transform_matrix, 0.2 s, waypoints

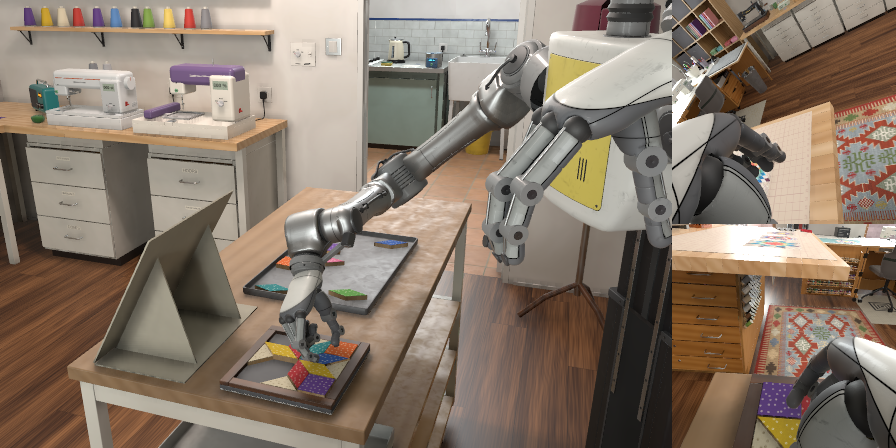R 523 -17 52, -37 34 -86, 67 74 0, 30, tips 15 19 122, 16 83 124, 7 47 80, -11 44 71. L 404 540 482, 0 0 -100, -100 0 0, 104, tips 9 10 133, 25 -112 135, 7 -113 135, -11 -113 131. Base. Camera 645 952 651, -13 -93 -35, -99 14 0
right matrix: -0.636 0.674 -0.375 0.523 0.582 0.738 0.340 -0.017 0.506 -0.002 -0.862 0.052; gripper: 0.030; thumb: 0.015 0.019 0.122; index: 0.016 0.083 0.124; middle: 0.007 0.047 0.080; ring: -0.011 0.044 0.071
left matrix: 0.000 -1.000 -0.002 0.404 -1.000 0.000 -0.003 0.540 0.003 0.002 -1.000 0.482; gripper: 0.104; thumb: 0.009 0.010 0.133; index: 0.025 -0.112 0.135; middle: 0.007 -0.113 0.135; ring: -0.011 -0.113 0.131
base: 0.000 0.000 0.000

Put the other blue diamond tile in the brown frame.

right matrix: -0.530 0.788 -0.315 0.502 0.680 0.616 0.397 -0.059 0.507 -0.003 -0.862 0.052; index: 0.016 0.082 0.124; ring: -0.011 0.043 0.071
left matrix: 0.000 -1.000 -0.003 0.404 -1.000 0.000 -0.001 0.541 0.001 0.003 -1.000 0.481
